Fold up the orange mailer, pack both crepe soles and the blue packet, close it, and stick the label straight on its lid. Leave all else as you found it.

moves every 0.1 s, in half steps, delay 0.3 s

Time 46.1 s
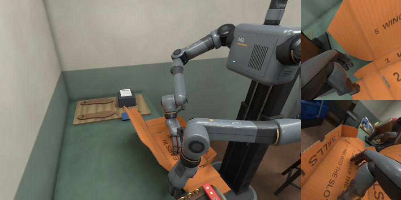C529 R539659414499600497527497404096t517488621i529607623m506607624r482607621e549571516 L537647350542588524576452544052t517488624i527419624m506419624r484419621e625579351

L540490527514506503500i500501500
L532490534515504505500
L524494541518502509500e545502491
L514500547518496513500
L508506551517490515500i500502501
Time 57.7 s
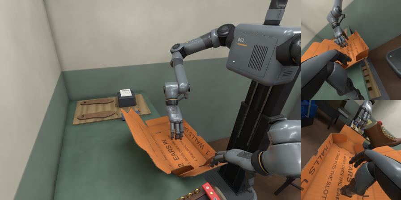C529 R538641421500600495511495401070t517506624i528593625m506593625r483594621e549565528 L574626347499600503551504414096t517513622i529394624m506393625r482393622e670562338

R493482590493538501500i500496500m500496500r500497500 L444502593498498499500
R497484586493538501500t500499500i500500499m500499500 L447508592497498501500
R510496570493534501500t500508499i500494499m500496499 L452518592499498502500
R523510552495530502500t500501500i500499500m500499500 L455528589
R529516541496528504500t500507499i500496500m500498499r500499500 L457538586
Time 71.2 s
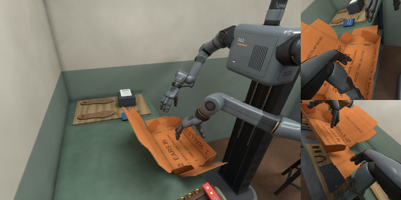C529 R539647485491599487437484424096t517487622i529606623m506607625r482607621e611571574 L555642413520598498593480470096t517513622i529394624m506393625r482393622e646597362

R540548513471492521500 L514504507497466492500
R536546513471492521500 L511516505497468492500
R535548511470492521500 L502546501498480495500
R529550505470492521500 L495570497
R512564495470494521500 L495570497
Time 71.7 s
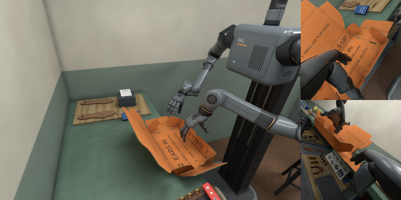C529 R550661489472586457451449429096t517487622i529606623m506607625r482607621e627577570 L561642415529596504595471507096t517513622i529394624m506393625r482393622e648602371

R491574482470498519500 L498552499
R471570472476498517500 L498530499500500500500
R456556467483498512500 Lm500496500
R443528467491500504500 L507522499m500494501
R437496473497498501500 Lm500493501
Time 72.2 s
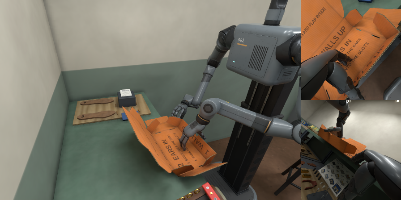C529 R554675487461566435465425444096t517487622i529606623m506607625r482607621e621591559 L560655415529596504595471512096t517513622i529394624m506397624r482393622e649603373

R453460490501484498500 Lm500492501
R471434504503472499500 Lm500491501
R477434506505466498500 Lm500490501
R471446499506464496500 Lm500489500
R467456495506464496500 Lm500489500
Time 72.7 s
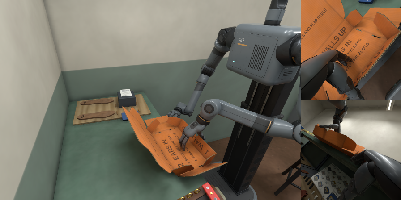C529 R541678480462557427473418450096t517487622i529606623m506607625r482607621e608599547 L560655415526596504596473513096t517514622i529394624m506398624r482393622e650604373

R464460491505464498500 Lm500488499
R462460490508464497500m500501499
R462460486513466497500i500502499 Lm500487499
R468458479516468499500i500503499 Lm500486499
R479454471518470500500i500504499 Lm500485498
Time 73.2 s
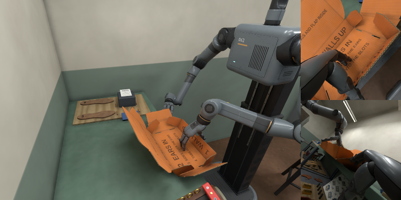C529 R535662479491562422493422438096t517487622i529604624m506607625r482607621e588587555 L560655415526597503596474513096t517513622i529394624m506397625r482393622e650604373

R487452464520470501500 Lm500484498
R492454462520474501500i501506498
R495472475513484500500 Lm500483498
Lm500483497
Ri500504498 Lm500482497
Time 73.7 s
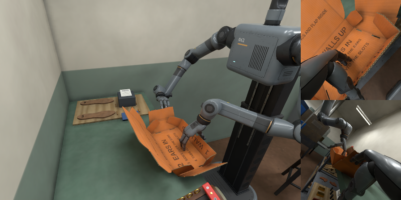C529 R530650473512574434514433427096t517487622i529603624m506607624r482607621e574576556 L560655415526597503596474513096t517513622i529394624m506396625r482393622e650604373

hold
Lm500482496
Lm500481496
R496502496i500501500
R494500495 Lm500480496
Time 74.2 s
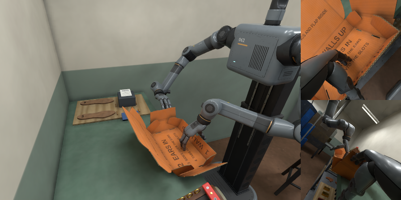C529 R530648472515577438517436425096t517487622i529607623m506607624r482607621e573575556 L560655415526597503596474513096t517513622i529394624m506395625r482393622e650604373

hold
hold
Ri500501499 Lm500480495
Lm500479495
hold
hold
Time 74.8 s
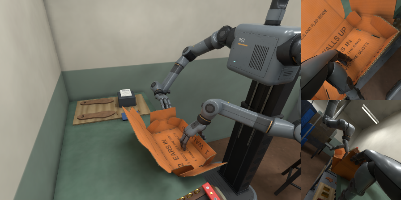C529 R530647471515577438517436425096t517487622i529607623m506607624r482607621e573575555 L560655415526597503596474513096t517513622i529394624m506395625r482393622e650604373

Ri500499500 Lm500479495
Ri500497501 Lm500478494
Ri500496501
Ri499495502
Ri499495501 Lm500478494
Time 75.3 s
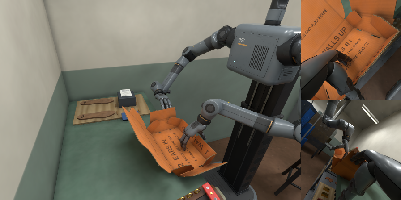C529 R530647471515577438517436425096t517487622i529606623m506607624r482607621e573575556 L560655415526597503596474513096t517513622i529394624m506394625r482393622e650604373

Ri500499501 Lm500478494
Ri500504499
Ri501506499m500500501 Lt500497501i500502501m500491498r500503499
L493522496503502486500t500492502i499508501m500505500r501508499
L491522496504502484500t499489501i499511501m500511500r501511500
Ri500504499 L493520496504502482500t499491501i499511500m500513501r501512500
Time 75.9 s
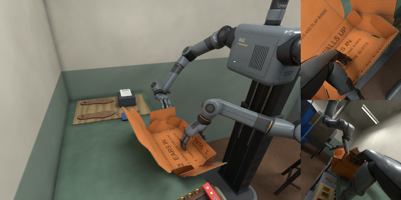C529 R530647471515577438517436425096t517487622i529602624m506607624r482607621e573575556 L561655415526597503596474513096t517513622i529394624m506394624r482394621e650604373

L496518498504502482500t500499500i499512500m500514501r501512500
Ri500504498 L501518498502500483500t500493502i500502501m500502501r500504500
L502518496502500483500t501480503i500508502m500501500
L502518496502500483500t501467502i499513502m500501500
L499520497502500483500t502468500i499515501m500505500
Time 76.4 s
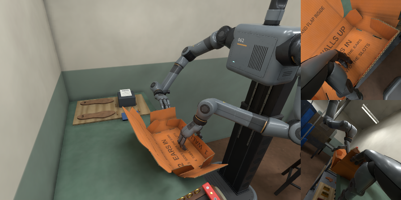C529 R530648471515577438517436425096t517487622i529605624m506607625r482607621e573575556 L557655415532594505594467512083t516507623i528406624m506410625r484410621e645604374

R497502496i501506497 L499520497502502483500t502474497i499517500m500507500r500501500
L498520495499502484500t502479496i499515499m500508499r500506500
Ri501507497 L492518494501500485500t502479494i499513497m500510499r501510500
L488516496503500486500t501484496i499510498m500512500r501514500
R496504500i501507497 L488514496502500487500t500494498i500504499m500508500r501514500
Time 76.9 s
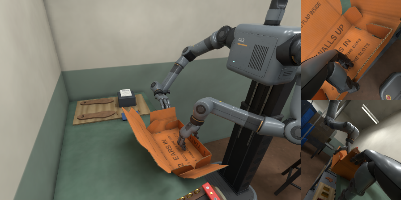C529 R530647471515577438517436425096t517487622i529604624m506607625r482607621e573575556 L557655415539592506591460511048t517482624i526421626m506414624r483409621e642603375

L489510495501500489500t499501501i500497501m500503501r501509500
L493508496502500492500t499505501i501494501m500497501
Lt499505501i501494501
Lt500504501i501493501m500495502
Lt500499500i500496501m500498502
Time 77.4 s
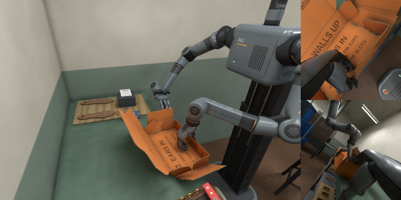C529 R530648471515577438517436425096t517487622i529606623m506607625r482607621e573575556 L555657415547588506588453511031t517477623i526431623m506428623r485427621e636603376

Li500497501m500499502r500505500
Lt500498500
hold
Lt500499500i500496501
hold
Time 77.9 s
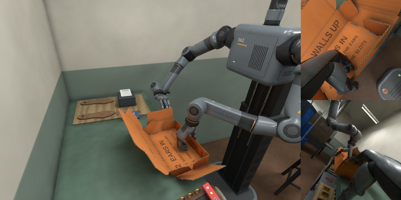C529 R530648471515577438517436425096t517487622i529606623m506607625r482607621e573575556 L554657415547588506587453512034t517481623i526431624m506429623r485430621e635603376

hold
hold
Lt500499500
hold
hold
Ri500504498 L501506498
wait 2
R499500497500500500500
R497496487502498501500t500512502i499495501m500494500r500495500
R495488470508496502500t500518502i499488501m500489500r501489500
R495482457513496502500t500517501i499489500m500489499r501488500
R495480453512496504500t500512500i499492499m500489499r501489500
R498484450512494504500t500511500i499493499m500489500r501488500
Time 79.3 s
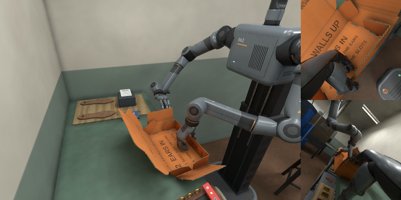C529 R530647470515577439518437425094t517492623i529601625m506604625r482604621e573574555 L554657415547588506587453512035t517482623i526432624m506429623r486432621e635603376

R504486448512496504500t500507500i499489500m500488500r501488500
R510492449512498504500t500507500i499489500m500488500r501488500
R515502452512500504500t500506500i500499500m500501500r500496500
R516512454513500502500t501516498i500497500m500499500r500497500
R515522461514500503500t502524495i500495499m500496499r500498500
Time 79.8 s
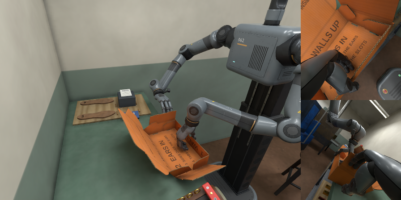C529 R530642457515584449523446419056t517512624i527583625m506585625r484585621e567571553 L554657414547588506587453511035t517482623i525432624m506429623r486432621e635603376

R511522470512500504500t502522495i500494499m500493499
R506516483t499489501i501507501m500496500r500498500 L501506498
Ri501512503
Ri501515503
Ri501515503
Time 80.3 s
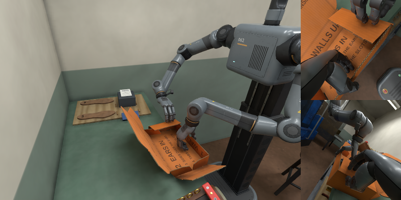C529 R533644448513589457525455414021t519536620i525568622m506578624r485579621e563570549 L554657414547588506587453512035t517482623i526431624m506429624r486432621e635603376

Ri501513501 L503492499501500498500i500495501m500497501e500496491
R503512495i501510501 L505466498501500503500t500499500i501494501m500496501r500497500
L505442498500498509500t500501500i500496500m500497500r499493500
Ri500495500m500501502 L506434501500498509500i500497500m500497500r499493500
R501510503i499492499 L505434503500500509500
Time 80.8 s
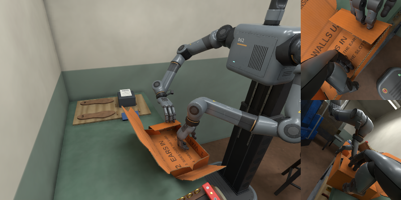C529 R533645448513589457525455414050t516515623i527584625m506578624r485579621e563570549 L555655414547588506587453512037t517481623i526428625m506427624r486432621e635602376

L504436500498498508500m500499500r500498500
Ri500495499 L498450486500506509500
Rm500501502 L488476465504522511500
Ri500497500 L482494451506532510500
Rm500501502 L479498447506534510500
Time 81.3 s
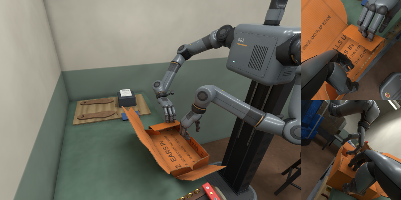C529 R533645448512589457525455414048t516515623i527580625m506578624r485579621e563571549 L556637414538592506591462513041t517482623i526424625m506424624r485424621e638602373

Rm500502502 L478498446508534511500
L479498447508534511500
L479498447507532513500
L480498445507532513500
L481498444507534513500
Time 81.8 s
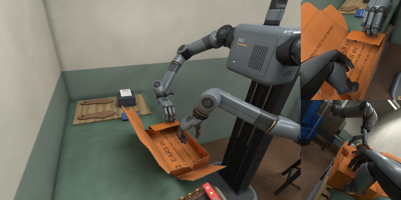C529 R533644448512589457525455414047t516515623i526578624m506578625r485579621e563570549 L550635400528596501594473479041t517482623i526424625m506424624r485424621e642596362

L480498445505534512500
Ri500499501 L480500445506534510500
Rm500503502 L480498445508534511500
Rm500503501 L480498445507534513500
L481498444505534512500
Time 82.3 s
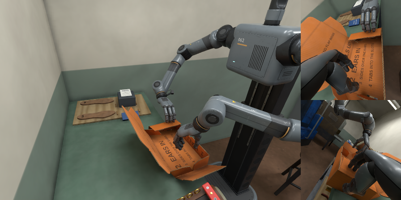C529 R533644448512589457525455414047t516515623i526578624m506578625r485579621e563570549 L545635387518598500586484452041t517482623i526424625m506424624r485424621e643591355

L481498444506534510500
Ri500500499 L481498444506534510500
L486500457504526509500
L495500479502512505500
hold
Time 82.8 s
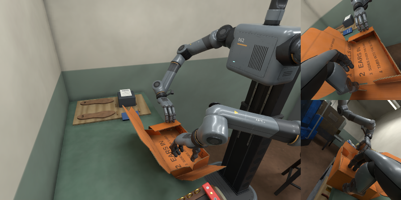C529 R533645448513589457525455414048t516515623i526578625m506579625r485579621e563571549 L540634372508600502567496426041t517482623i526424625m506424624r485424621e639585350

hold
Rm500501501
L498502499
hold
hold
L501502498
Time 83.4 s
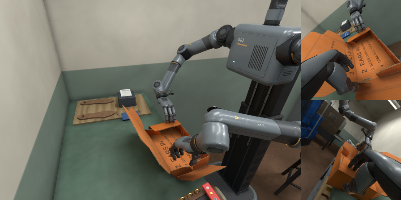C529 R533645448512589457525455414048t516515623i526578624m506579624r485579621e563571549 L539634368505600503561500420041t517482623i526424625m506424624r485424621e637583349

hold
Ri500499501
hold
Rm500500501 L498504499t500497500i500503500m500503500r500503500
L501528498t500495500i500505500m500505500r500505500
L502554496499500502500
L502564496t500496500i500505500m500505500r500505500
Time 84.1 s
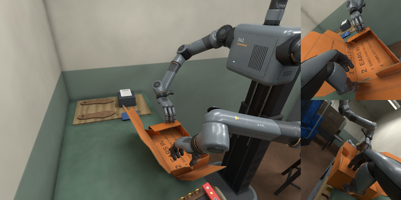C529 R533645448512589457525455414048t516515623i526578625m506579625r485579621e563571549 L539634368505600503561500420041t517482623i526424625m506424624r485424621e637583349

L499556497t500496500i500505500m500505500r500505500
Ri500500499 L500536500i500505500m500505500r500505500
Lt500497500i500505500m500505500r500505500
Lt500496500i500505500m500505500r500505500
Li500505500m500505500r500499500
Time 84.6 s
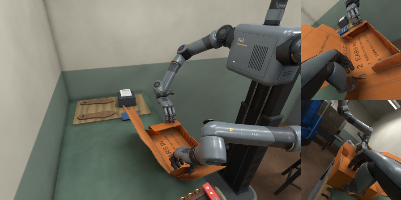C529 R533645448513589457525455414048t516515623i526578625m506579625r485579621e563571549 L539648367504600503561500420026t517475623i525433625m506432624r486433621e636587352

Lt500501500i499505500m500505500r500499500
Li499505500m500505500
Rm500499500 Li499506500m500505500
Li499506500m500505500
Li499506500m500505500
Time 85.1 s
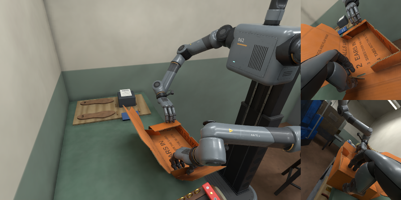C529 R533645448512589457525455414048t516515623i526578624m506579625r485579621e563571549 L539648368504600503561500420018t517474624i525439625m506439625r486433621e636587352

Li500505500m500505500
Ri500501501 Lt500494499i500504498m500501499r500501500
Lt501484497i499508497m500503498r500502499
Rm500499501
L500502500499502502500t501485496i500506497m500506497r500503499
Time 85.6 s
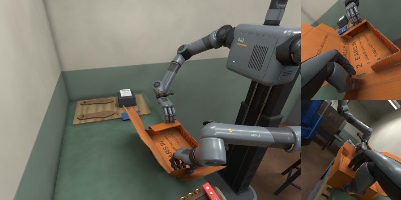C529 R533645448512589457525455414047t516515623i526578624m506579624r485579621e563571549 L539648368504600503561500420012t517475624i524448625m506446625r486433621e637587352

L508506506494510508500t502486496i500505497m500509496r500504499
L515512514490516515500t502484494i500506496m500510495
L520516519488518519500t502483494i499508496m500510495
Rm500498500 L520518519488518519500t502481492i499510495r500502500
L517520520488512519500t502480492i499512494
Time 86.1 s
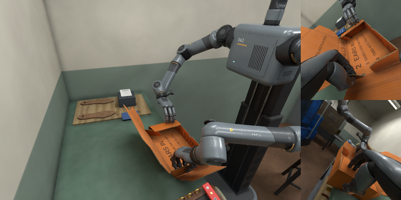C529 R533645448512589457525455414048t516515623i526579625m506579625r485579621e563571549 L541649369497600499555500416000t517466622i524453622m506446624r486436620e640587352

L513520518488506519500t502482494i499513495m500508497
L511522514491502518500t502481493i499514494m500508497r500502500
L507520513493500514500t502479492i499516493
L503514508496500509500t502476491i499517492m500508497r500502500
Lm500507498r500502500
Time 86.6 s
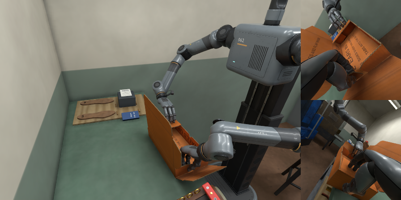C529 R533645448512589457525455414048t516515623i526579625m506579625r485579621e563571549 L545653374479597489546500411000t517466622i524452623m506450623r486438620e650590354

hold
Rm500498500
Lt503475490i499517491r500502500
hold
L500508500
L504512500499500502500m500505497r500502500
L506516501497500505500
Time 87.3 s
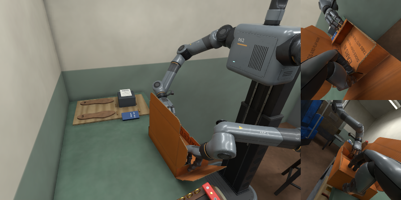C529 R533645448512590457525456414048t516515623i526579625m506579624r485579621e563571549 L545654375474596487546500411000t517466623i523453624m506451623r486442620e652591354

L505516503498500504500
Lr500502499
hold
hold
L508508493506498487500t501487496i499509496m500502499
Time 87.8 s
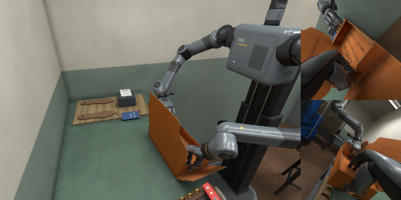C529 R533645448512590457525456414048t516515623i526579625m506579624r485579621e563571549 L545654375470594485546500411000t517466623i523453623m506451623r487444620e654591355

L513498488511496479500t500499500i500501500m500500501r500499501
L508482493512496477500t500501500i500499500m500499500r500498501
L504460502512496481500t500502500i500497501m500499500r500497501
R499506502 L508440511512496486500t500502500i500498500m500498499r500496500
Rm500498501 L517426520511494487500i501494501m500497500r500496500
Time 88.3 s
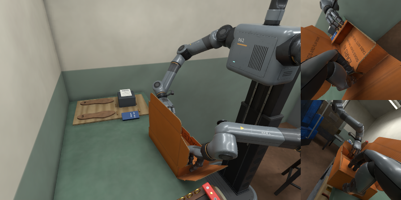C529 R534645448512590457525455414048t516515623i526579625m506579624r485579621e563571549 L547653374482598490548500412001t516468623i524452624m506450624r487445620e651590353

Rm500498501 L530420520515492487500t501507500i501484500m500489500r499491500
L543420513520492487500t500513500i502478501m500483501r499490501
L553438484521494495500t500517501i502476500m500479501r499486501
L559466449521494502500t500514501i501485500m500486501r499489501
L560490425521496506500t500507500i501489500m500489500r499490500
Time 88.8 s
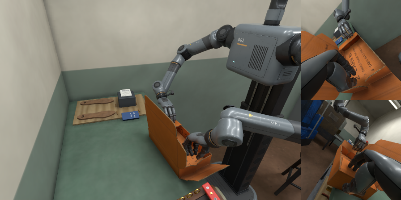C529 R533645448512590457525455414048t516515623i526579625m506578625r485579621e563571549 L553635378493600500553504415012t517473623i524445625m506443624r486437620e653586349

Rm500498500 L559504413518498509500t500501500m500494500
L556510410517498511500t500498500i500496500
L554514411517498511500t500498500
Rm500499500 L549526420519498512500
L540544433522500513500
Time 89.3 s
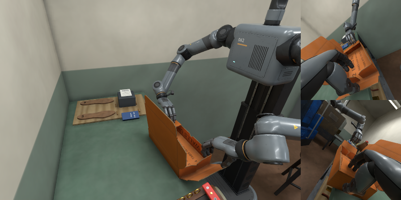C529 R534645447512590457525455414047t516515623i526579625m506578625r485579621e563571549 L570629360487597520555524420047t517487624i526423625m506422625r485422621e673580348

L522568460526502515500
Rm500499500 L503582490525504517500
L487560527521506513500
L476524548512504508500
L471498557504504504500
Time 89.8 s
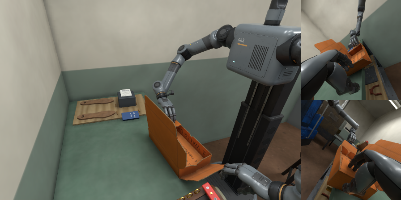C529 R534645447512590457525456414047t516515623i526579625m506578625r485579621e563571549 L579640346474589539551547427047t517485624i526422625m506422625r485422621e673585352

Rm500500501 L473486558504504502500
L475480555
Rm500499500 L477478551500502500500
L477480546498502499500m500499500
L478486543
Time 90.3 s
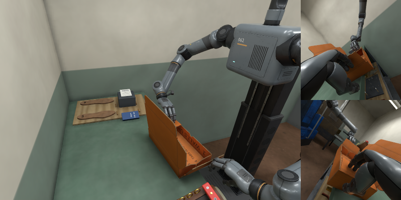C529 R533645448512590457525456414048t516515623i526579625m506579625r485579621e563571549 L572644360471583548545556430047t517485624i526422625m506422625r485422621e667592357

L478490545498500499500
L479494546495500497500
L479500546493500496500
L479508546491500496500i500498500
Rm500501501 L481520542488500492500
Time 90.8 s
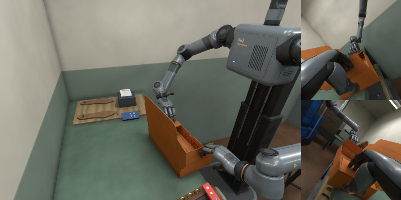C529 R533645447512590457525456414048t516515623i526579625m506578624r485579621e563571549 L566639373472584547544554429046t517485624i526422625m506422625r485422621e668593359

L486528533488500492500i501495500e491498496
L493522519491500496500i501494500
Rm500502501 L497510505i501493501
hold
L500504500
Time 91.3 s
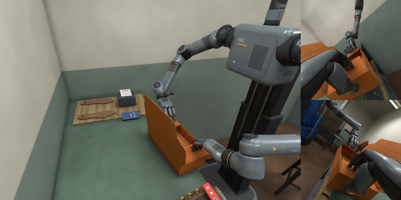C529 R533645448512590458525456414047t516515623i526579625m506577624r485579621e563571549 L562643383477589539547545424046t517485624i526424624m506421625r485422621e666594360

R500506500503498499500m500502500 L501508503i500499500
R496516489512490504500 L504520511492498494500i500500499
R495526479523482507500 L506534519484498487500i500501500
R493532483531484509500 L502538514477500484500i500502500m500500501
R492534489532488512500 L496536504470502483500i500502500
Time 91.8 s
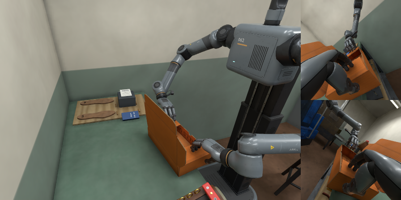C529 R533646447513590459526457413048t516515623i526579625m506578624r485579621e563571548 L562644383478590537548543424049t517485624i527419625m506421624r485422621e666594360

R490534497534492513500m500499501 L495534497469506482500i500502500
R487532504533494514500i500499499 L496534491467508481500m500502500
R486526511530494513500m500498500 L498530486469506482500
R484518514526496511500 L501522480474504485500i500501500m500503500
R486506520521498508500m500497500 L505510476481502488500
